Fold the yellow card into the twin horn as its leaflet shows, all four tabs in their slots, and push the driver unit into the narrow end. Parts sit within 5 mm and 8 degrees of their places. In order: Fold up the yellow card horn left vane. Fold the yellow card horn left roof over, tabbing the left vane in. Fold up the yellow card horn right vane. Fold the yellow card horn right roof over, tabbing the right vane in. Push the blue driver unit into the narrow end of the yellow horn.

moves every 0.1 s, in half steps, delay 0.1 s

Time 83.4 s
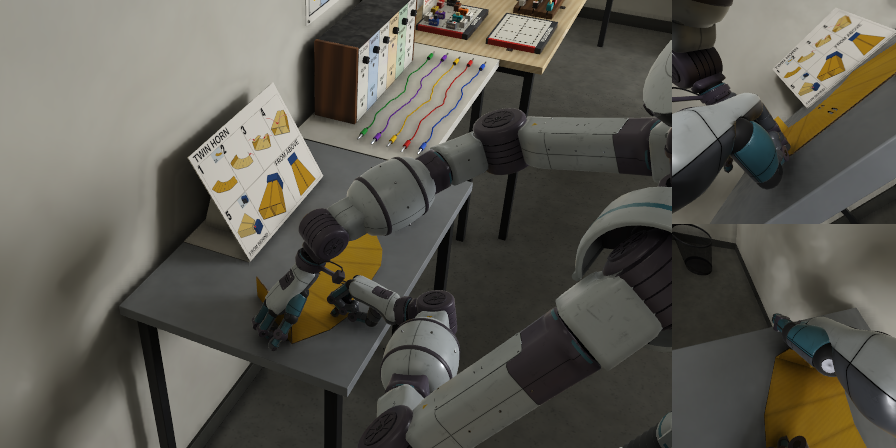C536 R483821586523597506406524476000t584618598i533601630m507605637e592731640 L505821601438576518565563458000t530445600i525436655m508446593e529773468

L497520499498502497500i502511496
R497502499 Li502512496
hold
R499502503 L496518500
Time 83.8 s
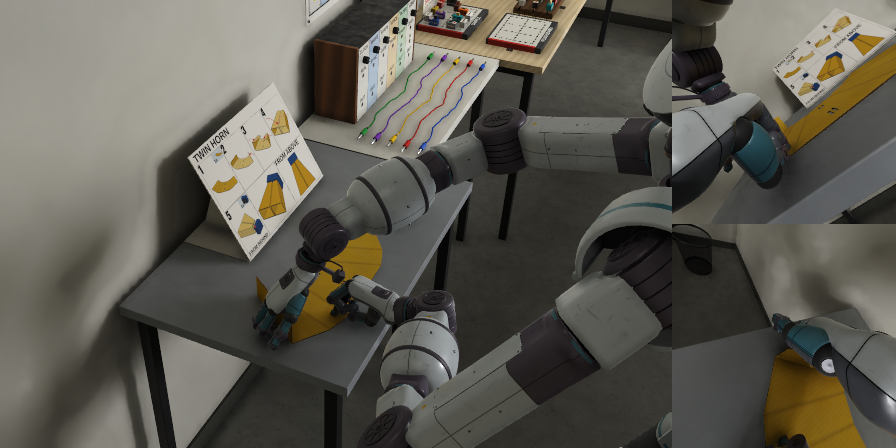C536 R483821587523597506406524476000t584618598i533601630m507605637e592731641 L504821601438576518565563457000t530445600i525436655m508446593e529773468

R500500507500502500500 L494514502i502514495
R503500508 L494514502i502514495
R504500507 Li502513495
R509502506 Li502512495
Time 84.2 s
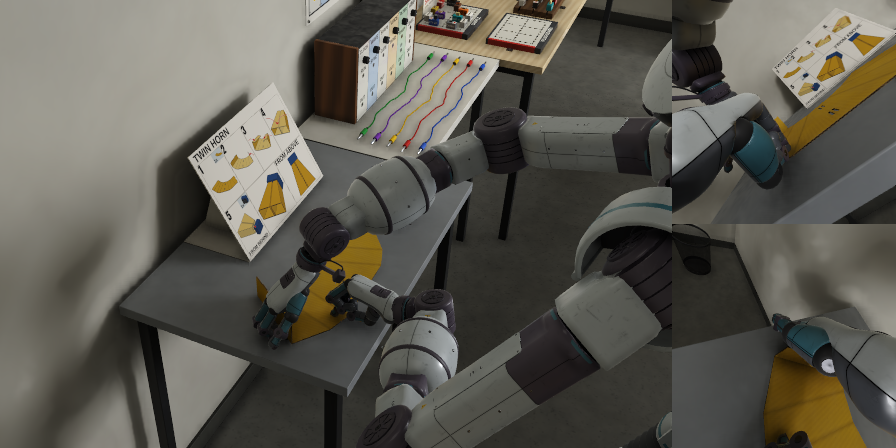C536 R483821587523597506406524477000t584618598i533601630m507605637e593731641 L504820601438577518565563457000t530445600i526439654m508446593e528773468

R510502508 Li502512495
R507504507
Rm499496500 Li502513495
Rm499494500
